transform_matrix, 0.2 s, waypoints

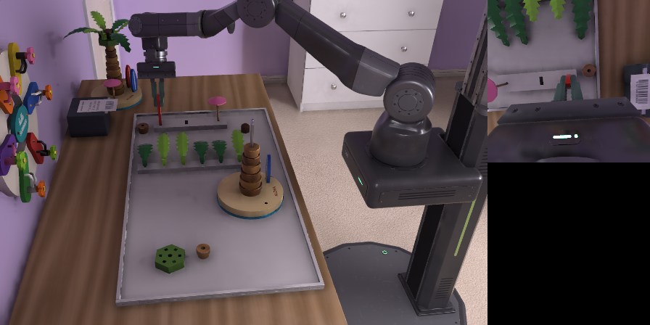R 696 -306 95, 0 38 -93, 100 0 0, 7. Base. Camera 625 1091 838, -11 -81 -57, -99 12 2
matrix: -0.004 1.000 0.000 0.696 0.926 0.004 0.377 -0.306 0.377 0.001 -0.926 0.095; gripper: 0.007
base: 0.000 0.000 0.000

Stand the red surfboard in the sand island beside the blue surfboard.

matrix: -0.004 1.000 -0.001 0.689 0.926 0.005 0.377 -0.296 0.377 0.001 -0.926 0.120; gripper: 0.000
